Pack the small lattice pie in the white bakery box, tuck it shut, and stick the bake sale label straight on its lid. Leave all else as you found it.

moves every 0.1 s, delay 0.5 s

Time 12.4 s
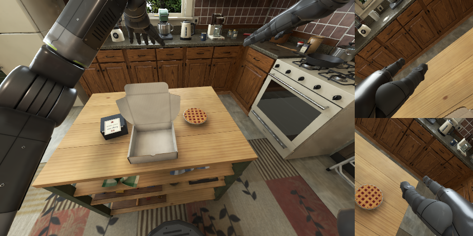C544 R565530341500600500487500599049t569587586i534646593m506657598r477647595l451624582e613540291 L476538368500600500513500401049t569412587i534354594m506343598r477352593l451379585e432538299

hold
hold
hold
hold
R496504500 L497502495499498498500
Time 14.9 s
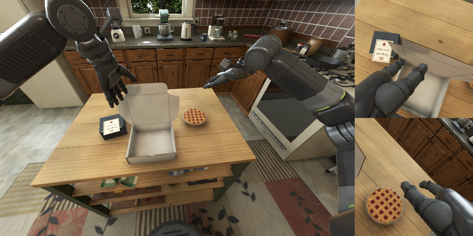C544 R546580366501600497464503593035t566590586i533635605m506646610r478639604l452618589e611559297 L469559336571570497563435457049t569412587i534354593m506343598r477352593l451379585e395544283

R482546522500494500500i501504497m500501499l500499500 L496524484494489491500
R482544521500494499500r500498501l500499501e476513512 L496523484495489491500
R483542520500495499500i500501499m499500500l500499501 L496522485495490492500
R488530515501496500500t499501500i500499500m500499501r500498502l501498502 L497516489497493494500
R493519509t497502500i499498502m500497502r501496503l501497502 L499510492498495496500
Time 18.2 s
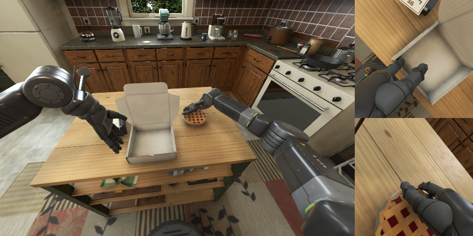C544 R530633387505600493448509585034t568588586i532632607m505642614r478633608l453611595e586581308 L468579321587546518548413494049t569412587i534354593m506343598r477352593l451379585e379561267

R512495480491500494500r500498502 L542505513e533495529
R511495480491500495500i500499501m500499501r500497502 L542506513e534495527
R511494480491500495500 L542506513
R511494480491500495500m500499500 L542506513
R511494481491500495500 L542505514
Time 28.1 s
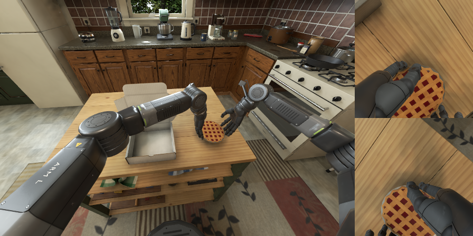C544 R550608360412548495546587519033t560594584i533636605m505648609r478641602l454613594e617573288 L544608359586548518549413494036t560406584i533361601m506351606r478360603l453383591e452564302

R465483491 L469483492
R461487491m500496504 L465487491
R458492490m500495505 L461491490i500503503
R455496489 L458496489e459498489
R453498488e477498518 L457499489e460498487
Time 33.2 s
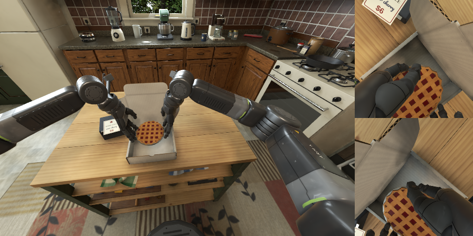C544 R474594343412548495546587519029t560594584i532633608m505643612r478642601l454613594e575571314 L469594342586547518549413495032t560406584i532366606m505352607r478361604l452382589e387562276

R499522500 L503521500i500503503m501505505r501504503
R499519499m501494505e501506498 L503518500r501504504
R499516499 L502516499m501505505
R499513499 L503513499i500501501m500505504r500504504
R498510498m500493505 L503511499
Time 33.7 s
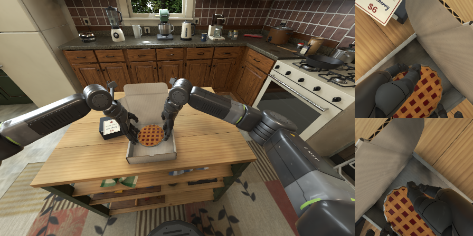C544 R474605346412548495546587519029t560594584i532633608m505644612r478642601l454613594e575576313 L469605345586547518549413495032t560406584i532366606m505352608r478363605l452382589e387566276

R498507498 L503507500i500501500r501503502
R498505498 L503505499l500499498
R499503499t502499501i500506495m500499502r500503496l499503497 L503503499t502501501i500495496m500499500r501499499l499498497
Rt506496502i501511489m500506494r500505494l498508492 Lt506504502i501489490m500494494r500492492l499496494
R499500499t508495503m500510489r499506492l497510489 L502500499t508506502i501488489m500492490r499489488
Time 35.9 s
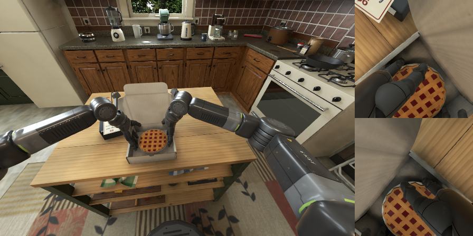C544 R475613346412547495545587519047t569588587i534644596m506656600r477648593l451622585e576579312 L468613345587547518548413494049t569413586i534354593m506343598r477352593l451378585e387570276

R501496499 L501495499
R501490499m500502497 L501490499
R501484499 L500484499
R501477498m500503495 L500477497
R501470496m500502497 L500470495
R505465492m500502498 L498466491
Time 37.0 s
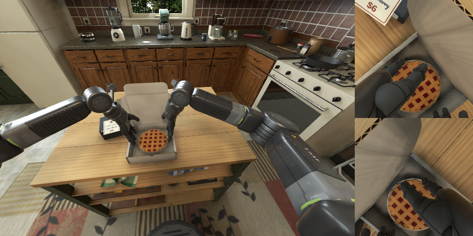C544 R476597344412547495545587519047t569588587i534644596m506657598r477648593l451622585e577573313 L468597343586547519548413494050t569413586i534354593m506343597r477352593l451378585e386564275

R514492493 L490492490
R506497498 L496497496
R502501499
hold
hold
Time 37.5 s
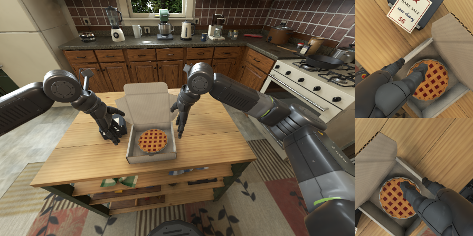C544 R489583337412547495545587519048t569588587i534644596m506657597r477648593l451622585e589566311 L457583332586547519548413494050t569413586i534354593m506343597r477352593l451378585e377557265

hold
Lt504509506i498505506m500502503r500501502
Lt503537524i495517518m500513514r502519517l501505505
Lt481569536i492525523m501532523r507570525l511539520
Lt450582529i492532522m501539522r511599492l523573503
Lt447560512m500533512r510579455l524570467
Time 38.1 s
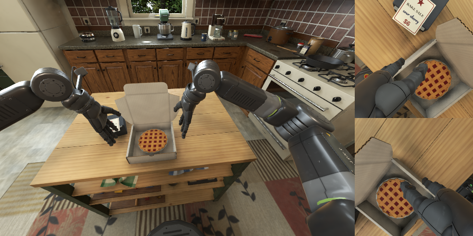C544 R490583336412547495545587519048t569588587i534644596m506657597r477648593l451622585e590566310 L456583331587547518548413494050t569413586i534354593m506343597r477352593l451378585e377557263

Lt468533499i498514506m500519504r504534453l508538455
Lt490514497i499505502l506508475
Lt494505498r501501493l503500494
Lr500499496l501500497
Lr500499497
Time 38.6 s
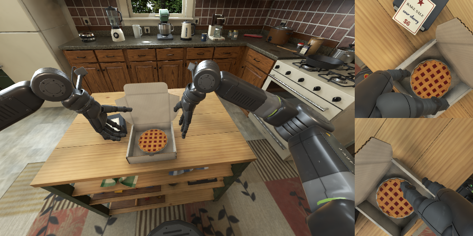C544 R490583336412547495545587519048t569588587i534644596m506657597r477648593l451622585e590566310 L456583331587547518548413494096t530499626i525389622m506385624r489455593l472454588e377557263

hold
hold
hold
Rt503494504i499499501m500499502
Rt505469520i496488513m500489511r501487512l500498502
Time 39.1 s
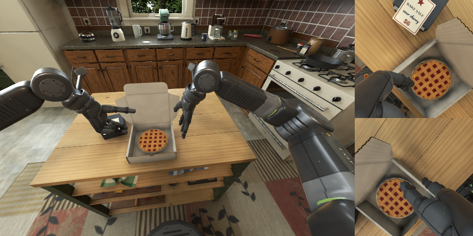C544 R490583336412547495545587519048t569588587i534644596m506657597r477648593l451622585e590566310 L456583331587547518548413494096t515512623i524394624m506393625r490460567l478461560e377557264

Rt487437535i493479519m501476521r507437527l508469519
Rt451415531i492473520m501463522r511402500l521432509
Rt449434516m500465514r511416456l525427476
Rt465463501i497483508r511461449l514454455
Rt487484497m500489501r502493476l508488468
Rt492494498i500497501r499500493l503499491
Rm500497500r499500497l501500497
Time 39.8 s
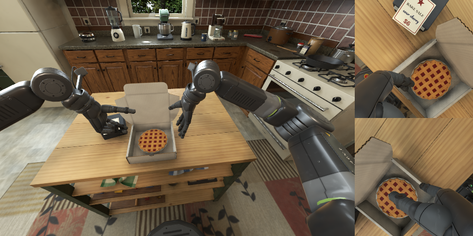C544 R490583336412547495545587519076t566542616i528627613m506638616r480603619l457601601e590566310 L456583331587547518548413494096t515512623i524394624m506393625r490460566l478461560e377557263

Rl501500498
hold
hold
hold
hold
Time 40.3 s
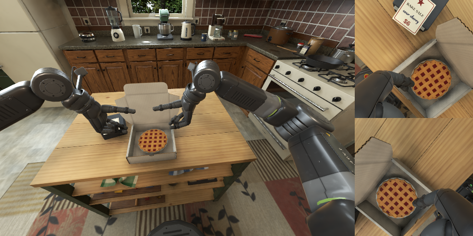C544 R490583336412547495545587519096t517488623i523602625m506607625r490540568l478539562e590566310 L456583331587547518548413494096t515512623i524394624m506393625r490460566l478461560e377557264

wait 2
B498501503
B488504516
R500500498 B474508533
B464511547
B461512551
B465510545
B477507530
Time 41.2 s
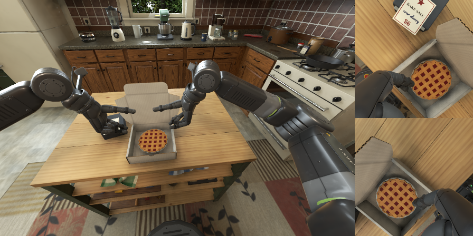C544 R490583336412547495545587519096t516488623i524603625m506607625r490540566l479539560e589566309 L456583331586547518548413494096t515512623i524394624m506393625r490460566l478461560e376557260

hold
hold
hold
hold
hold
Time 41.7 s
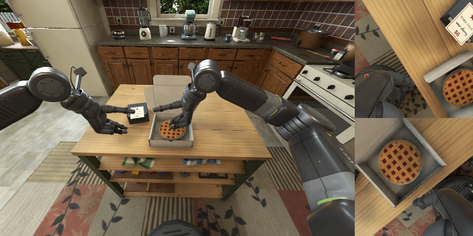C543 R491582337412547495546587520096t516488623i524603625m506607625r490540566l479539560e591566313 L456583332587546519548413494096t515512623i524394624m506393625r490460566l478461560e378557267

hold
hold
hold
hold
hold
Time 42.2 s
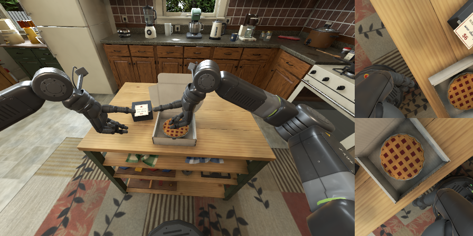C544 R490583336412547495545587519096t516488623i524603625m506607625r490540566l479539560e590565309 L456583331586547518548413495096t515512623i524394624m506393625r490460566l478461560e376557262

hold
hold
hold
hold
hold
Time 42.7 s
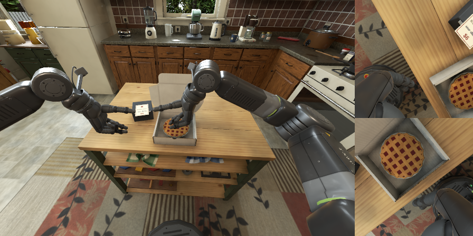C544 R490583336412547495545587519096t516488623i524603625m506607625r490540566l479539560e590566310 L456583332587547518548413494096t515512623i524394624m506393625r490460566l478461560e377557263

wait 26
R505500502501499499500t500503501i500501500m500497500 L501500504502502502500t500498501i500503501m500503500
R511499505503499498500t500506502i500499500r500500499l500500499 L502498510505504504500t500491501i500507501m500504500
R520498509506498497500t500503501m500498500 L503496520509508507500t500490501i500508501m500508500
R528497513508496495500t500506501i500494500m500494500 L504495528513511509500t500490501i500508500m500508500
R533496516509495494500t500510500i500489500m500489500 L505494533515513511500t500489500i500510500m500511500
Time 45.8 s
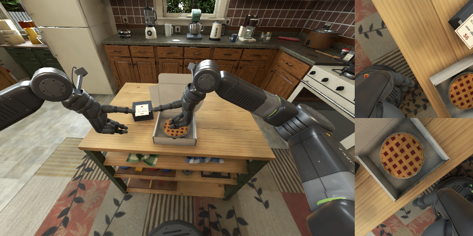C544 R490583336412547495545587519096t516488623i524603625m506607625r490540566l479539560e590566310 L456583331587547518548413494096t515512623i524394624m506393625r490460566l478461560e377557264

R535496517510495494500t500511500i500489500m500488500 L505493535516513512500i500512500m500513500
R534496518511495493500t499509500i500489500m500488500r500500501 L505492535516513512500t500489500i500512500m500513500
R533495520512494492500t499510500i500489500m500488500 L505493534517513512500t500487500i500512500m500512500
R531495523513494492500t500511500i500489500m500488500 L504494533516513512500t500488500i500512500m500512500e515491515
R530495525514493491500t500509500i500489500m500488500 L504494533516513512500t500490500i500511500m500512500
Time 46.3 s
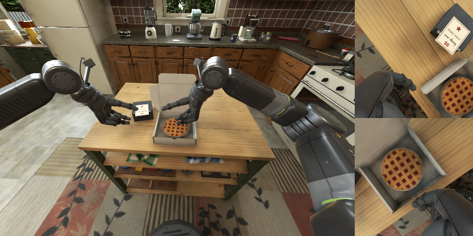C544 R503582343416554496550580532079t516500625i523593626m506595625r490540566l478539559e596564307 L457581345582556513557424468073t515496624i523409625m506407625r490460566l478461560e382555271

R528494527516492490500t500509500m500488500 L504493532515512511500t500497500i500505500m500505500
R526493529517492489500t500509500i500494500m500495500 L504494531515512511500t500498500i500503500m500505500
R525493531518492489500t500501500i500498500 L503494530515512511500t500498500
R524493533519491488500t500503499i500495499m500496499r500500499 L503495529515511510500t500501500m500499500
R523493533520491488500i500498500m500497500r500500499e506493496 L504495528514511510500t500496500i500503500m500501500r500500499l501500499
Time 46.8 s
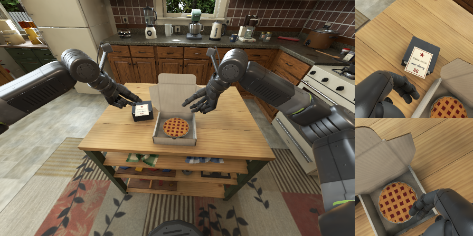C544 R518580354424565500555565553049t515514625i523577626m506578625r490540566l478539559e604561303 L459578361572568512559448439040t515481624i523427625m506425625r490460566l478461560e390552280

R522492533520491488500t500504500m500499500 L504495528514511510500t500498500i500501500m500501500l501500500
R522493532519491488500t501507499i500497499m500498499r500500499l501501499 L503494527514511509500t500497500i500501500e513496509
R520493530518492489500t501500500i500499500m501500500r500500501l501500500 L503495524513510508500t500499500i500499500
R515495522514494492500t500499500i500501500r500500501l500500501 L502496518510507507500
R509498513509496495500t499498501m500501501 L501499511506504504500
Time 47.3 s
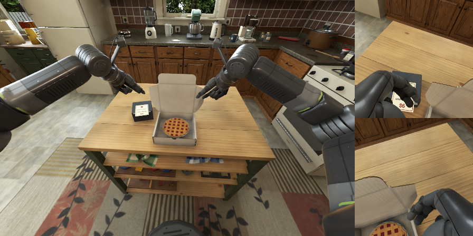C544 R533576373439578513554528580033t515521624i523570625m506570625r490540566l478539559e607558300 L460575379560578516549480416032t515477624i523431625m506429625r490460566l479461559e397552286

R504499506
L499500500501500500500
Rt500501500
hold
hold
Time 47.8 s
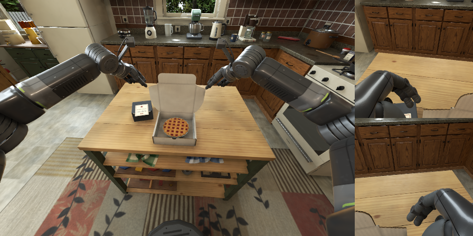C544 R541573385449582525546501589031t515523624i523569625m507570625r490540566l478539560e609558298 L461573389553582522539499408031t515476624i523431625m506430625r490460566l479461560e403551290

L499501499
R499501498
R498501498 L498501499
L498501498
R498500499
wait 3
R498503499i500499500m500499500 L501503500
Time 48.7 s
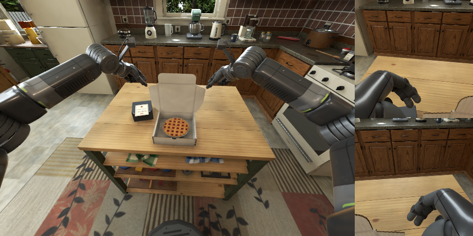C544 R541573386449582526546500589031t515524625i523570625m506570626r490540566l478539560e609558298 L461573389553582522539500408031t515476624i523431625m506430625r490460566l479461560e403551290

R496506500t500503500i500498500m500497500 L503506501t500498500i500502500m500502500
R494511502t500506499m500497499r500500499 L507511502500501500500t500494499i500503499
R492515503501501500500t500503500m500497500r500500499 L510514503t500498500i500502500
R490517504t500504499i500499500m500498499 L512517504t500498500i500501500m500501500
R490516504t501510497i500495499m500495498r500501498l501500498 L511517503t500491498i500505499m500505499r500500498l500499498
R493513502t500499500i500499500m500499500r500500501l501500500 L508513502t500501500i501500500m500501500r500500501l500499500
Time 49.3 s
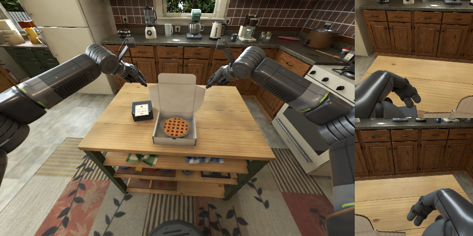C544 R540574386449582526546500589030t515524625i523569625m506569626r490540566l478539560e609559299 L461574389553582522539500408031t515476624i523431625m506430625r490460566l479461560e403552290

R495508500t500504499i500498499m500498499r500500499l500500499 L505508501t500494499i500503500m500503499r500500499l500500499
R497504499500502500500t499496501i500500501m500500501r500500501l500500501 L502505499t501487497i499506499m500506498r500500497l500500498
R498502499500503500500t500501501i500497501m500497501 L501502498500498500500t502477492i498512497m500511496r500500497
R498501498500503500500 L500501497500497500500t499505502i500499501m500499502r500500502l500500502
R499501497500503500500t500503501i500494500m500496501 L500501497501496500500i501499502m500496502
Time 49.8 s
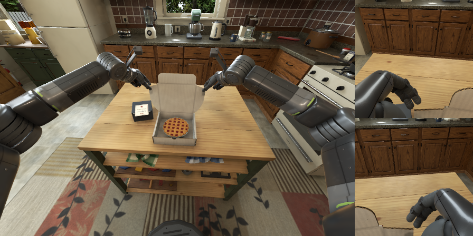C544 R536581388449582527547500588016t516534623i523565625m506564624r490540565l479539559e606562300 L466581392553582522538500407018t515468623i523436625m506435625r490460565l479461558e407555292

R499501497500504499500t500504500i500494500m500499500 L500502497501496500500i501500501
R498501498500504500500t500505500i500494500m500501500 L500502498500497500500t500505501i500504500
R498501498500503500500t500505500i500494500 L500501498500497500500i500505500
R498502498500503500500t500504500i500493500 L500501498500496500500
R499501497500503500500t500505500 L500501497500496500500i500505500
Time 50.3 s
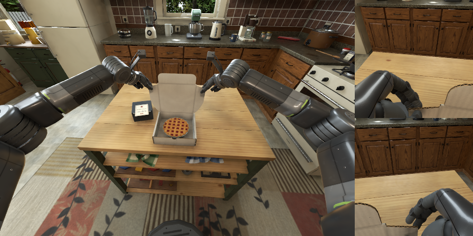C544 R535583388450582529550500587015t515532624i523563626m506562626r490540566l479539560e605562301 L468583392553582523541500409008t515462622i523440625m506438625r490460565l479461558e407556292

R499501497500503500500t500505500i500496499 L501501497500497500500i500505500e502494501
Rt501508497i499493497m500495498l500500499 Lt501488497i499504498m500505498r500500499l500500499
Rt502518492i497489495m499490495r500500497l500500497 Lt502478492i498508495m499510496r500500497l501500497
Rt504527486i495485493m499486493l501500497 Lt503473489i497511494m499513495
Rm499487494r500500497 Lt502483493i498509496m500508497r500500497l501499497
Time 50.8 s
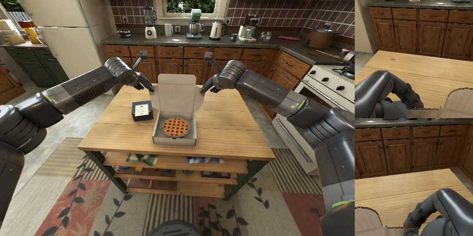C544 R535583388452582532555500583004t515539625i524553627m506562626r490540566l479539560e604563302 L468583391551582527547500412014t515469624i524445625m506435625r490460566l479461560e408556293

Rr500500497l501501497 Lt503485494r500500497
R502501499500501499500t508525488i501484493m500490496 Lt503482493i497510496m500508497r500500497l500500498
Rm500491496r500500497l500500498 Lt503481491i497510495r500500497l500500498
Rr500501497l500500498 Lt503480491i497513495m499510496r500500497l500500498
Ri494489495m499490495l500501498 Lt503480491l500499498
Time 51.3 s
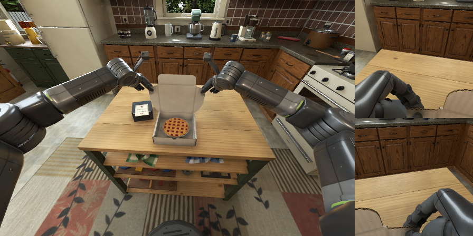C544 R534583388452582533557500582000t512542623i518551625m506558624r490540563l479539557e604563302 L469584391550582528548500412000t515460622i523449624m506441623r490460563l479460557e408555293

hold
Rt507526487r500501498l500501498 Lt503478490i495513494m499511495r500499498l500499498
R501501499t507525488i496486494
R501501499500502500500 L499500498500499500500
R501501498500504500500t508525488r499501499l500501500 L499500498500497500500t504478490r499499499
